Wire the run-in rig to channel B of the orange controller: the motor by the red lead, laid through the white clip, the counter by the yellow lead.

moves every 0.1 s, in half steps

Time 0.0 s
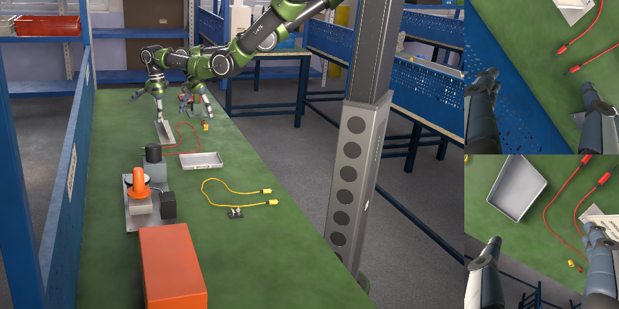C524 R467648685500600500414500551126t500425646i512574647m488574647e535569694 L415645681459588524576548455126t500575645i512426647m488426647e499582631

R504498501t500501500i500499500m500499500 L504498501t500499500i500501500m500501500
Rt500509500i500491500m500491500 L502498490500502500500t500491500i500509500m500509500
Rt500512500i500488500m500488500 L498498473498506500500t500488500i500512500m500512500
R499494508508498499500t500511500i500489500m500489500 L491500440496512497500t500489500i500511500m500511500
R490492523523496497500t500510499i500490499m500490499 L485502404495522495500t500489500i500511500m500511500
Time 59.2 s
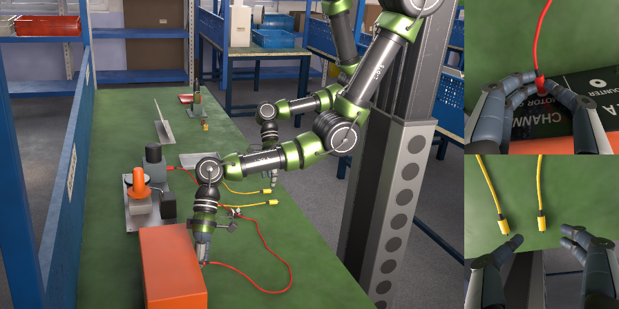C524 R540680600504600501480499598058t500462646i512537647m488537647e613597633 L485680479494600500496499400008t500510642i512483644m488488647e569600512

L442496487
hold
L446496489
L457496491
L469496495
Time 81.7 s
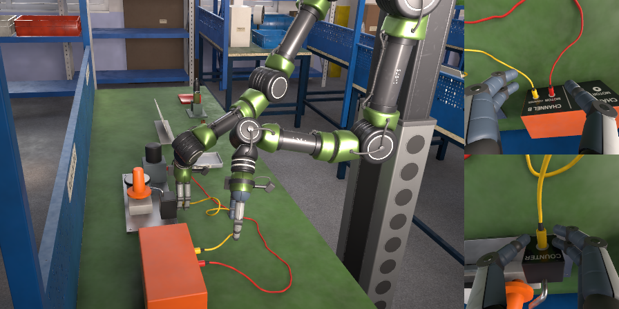C524 R464682557495600498527500404043t500469645i512530647m488529646e532590591 L507657489494600500499500400075t500546646i512455647m488455647e597606518

Rt500485500m500534496
Rt500492500m500513499
R504498502i500503500m500496502
R504494502m500489503
R504490502m500490502
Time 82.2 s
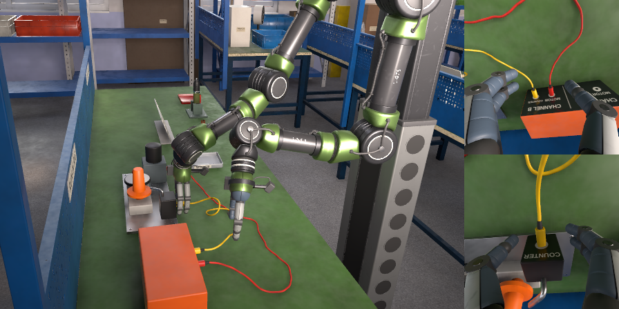C524 R463681556494600498527500404078t500454645i512545646m488551646e532590591 L507657489494600500499500400075t500546646i512455647m488455647e597606518

R505480504
R508470504
R515458507
R522446507
R526446509
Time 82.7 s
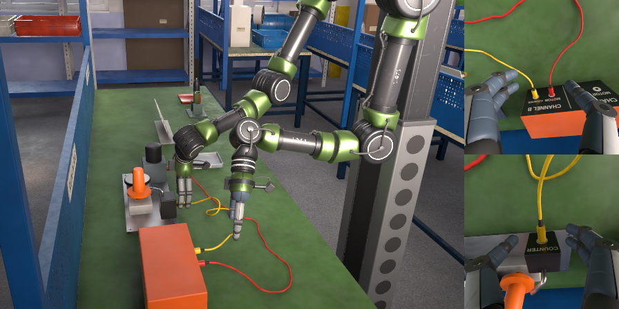C524 R465676557494600498527500404075t500454645i512545646m488546646e536593594 L507657489494600500499500400075t500546646i512455647m488455647e597606518

R525452507
R518468504
R511482505
hold
hold
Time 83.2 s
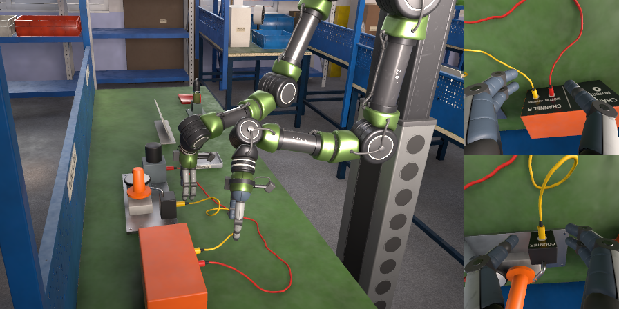C524 R468670558494600498527500404075t500454645i512545646m488546646e540596597 L507657489494600500499500400075t500546646i512455647m488455647e597606518

hold
R504498502
R513492505
R527484507
R552468515
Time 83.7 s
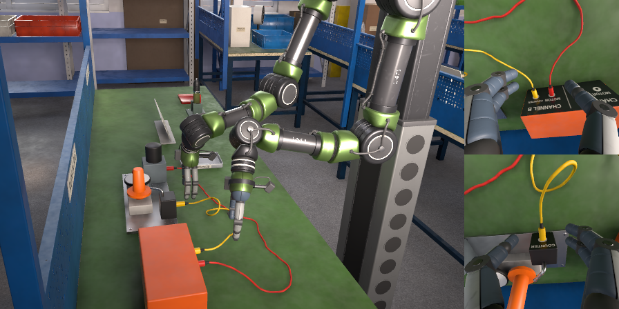C524 R470668558494600498527500404075t500454645i512545646m488546646e542597598 L507657489494600500499500400075t500546646i512455647m488455647e597606518

R576454520
R597442526
R610436530
R614434532488500501500
R609434533475498503500
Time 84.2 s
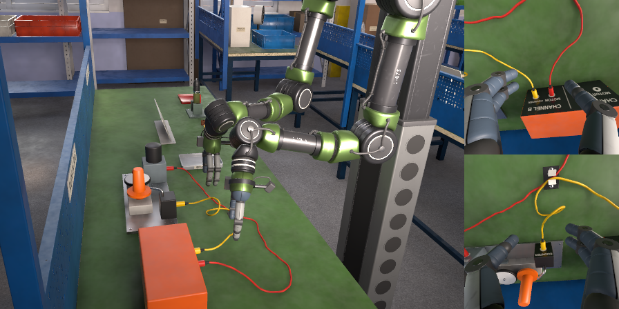C524 R488658563493600496527498404075t500454645i512545646m488546646e556603608 L507657489494600500499500400075t500546646i512455647m488455647e597606518

R591444528471498504500
R571456523474498501500
R544474513
hold
R510494503497500500500
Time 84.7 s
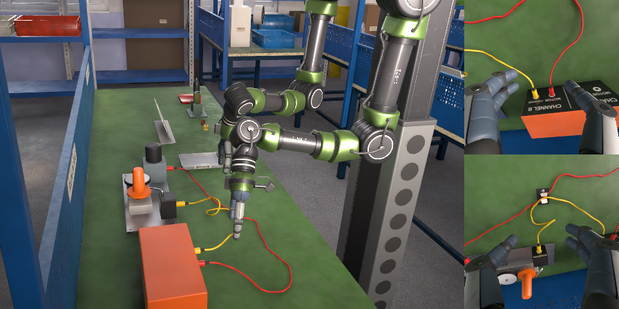C524 R499651566493598483528485405075t500454645i512545646m488546646e568606619 L507657489494600500499500400075t500546646i512455647m488455647e597606518

R503498500
hold
hold
hold
hold
hold
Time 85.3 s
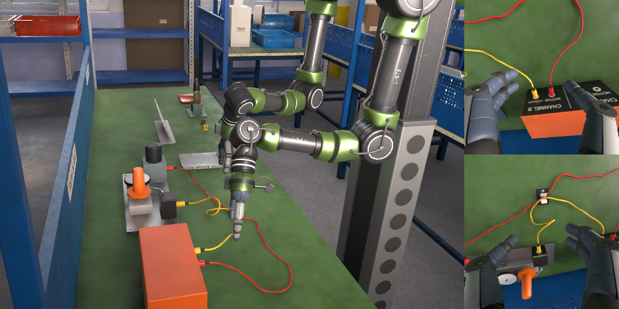C524 R499651566493598482528485405075t500454645i512545646m488546646e568606620 L507657489494600500499500400075t500546646i512455647m488455647e597606518

hold
hold
hold
hold
hold
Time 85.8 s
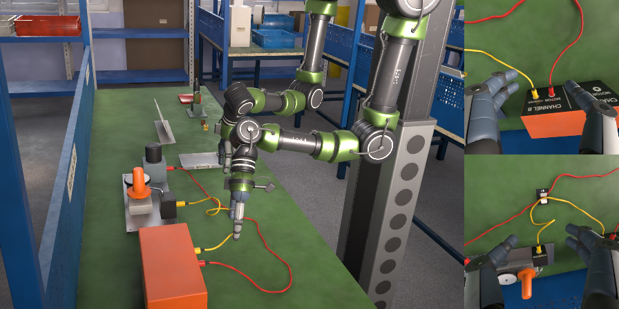C524 R499651566493598482528485405075t500454645i512545646m488546646e568606620 L507657489494600500499500400075t500546646i512455647m488455647e597606518

hold
